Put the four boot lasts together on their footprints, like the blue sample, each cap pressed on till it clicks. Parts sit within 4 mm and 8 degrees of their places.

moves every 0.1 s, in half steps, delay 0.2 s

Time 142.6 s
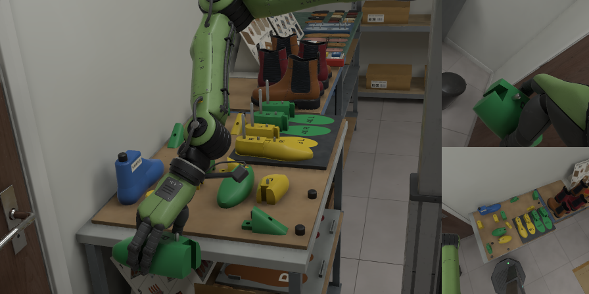C524 R461637450472596500448485416076t514502625i524591626m507596625r490543555e498546526

B500500474
R500498500 B500500466
R500498502 B500500459
B500500453
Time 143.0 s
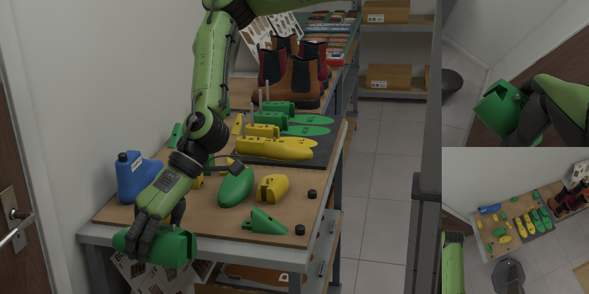C524 R458637461472596502442485420076t514502625i525591626m507596625r490543555e500546535

B500500447
B500500440
R500498500500502500500 B500500435
Rt503549491 B500500430
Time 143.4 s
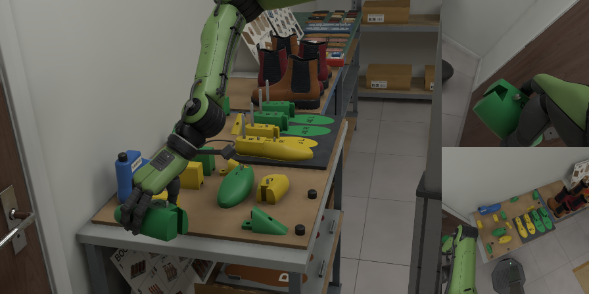C524 R454637486473596507430485430076t514502625i525591626m507596625r490543555e507546553

B500500426
B500500421
B500500418
B500500417
